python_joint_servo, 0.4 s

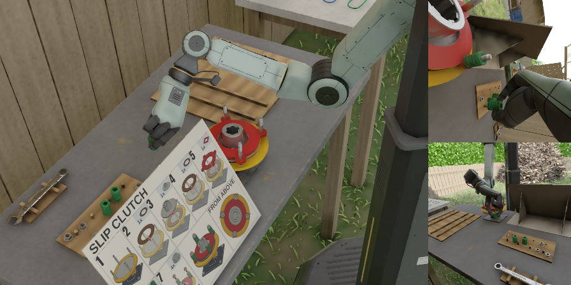R joints -72 24 88 44 -85 -108, 132 640 131, 6 60 -80, -99 11 1, 8, tips 19 38 148, 21 76 149, 8 54 76, -13 51 67. Torso joints 696. Base. Camera -979 540 1149, 72 -3 -69, -11 -99 -6
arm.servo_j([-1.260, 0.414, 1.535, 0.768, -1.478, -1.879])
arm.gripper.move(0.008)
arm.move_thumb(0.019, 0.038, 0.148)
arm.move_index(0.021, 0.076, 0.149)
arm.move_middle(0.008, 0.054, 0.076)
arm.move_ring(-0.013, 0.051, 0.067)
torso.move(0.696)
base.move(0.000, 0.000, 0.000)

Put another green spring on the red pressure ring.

arm.servo_j([-1.160, 0.239, 1.917, 0.736, -1.629, -1.697])
arm.gripper.move(0.000)
arm.move_thumb(0.021, 0.052, 0.144)
arm.move_index(0.023, 0.063, 0.145)
arm.move_middle(0.008, 0.053, 0.076)
